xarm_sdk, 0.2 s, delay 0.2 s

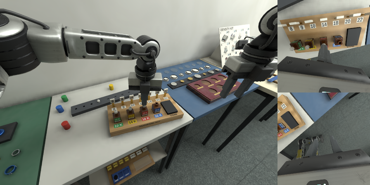R 400 -322 1002, 0 0 -100, 0 -100 0, 40. L 452 -38 928, 0 0 -100, -10 -100 0, 0. Base. Camera 126 -3 1240, 78 -3 -63, -4 -100 0
right.set_servo_cartesian([400.4, -321.7, 1002.3, 179.8, -0.1, 0.2])
right.set_gripper_position(311)
left.set_servo_cartesian([451.7, -37.8, 927.8, 179.9, 0.0, -5.5])
left.set_gripper_position(0)
base.move(0.0, 0.0, 0.0)

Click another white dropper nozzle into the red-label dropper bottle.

right.set_servo_cartesian([400.3, -321.6, 1002.0, 179.8, -0.1, 0.2])
left.set_servo_cartesian([451.7, -37.9, 927.5, 179.9, -0.1, -5.5])
left.set_gripper_position(162)
base.move(-0.2, 0.0, 0.0)
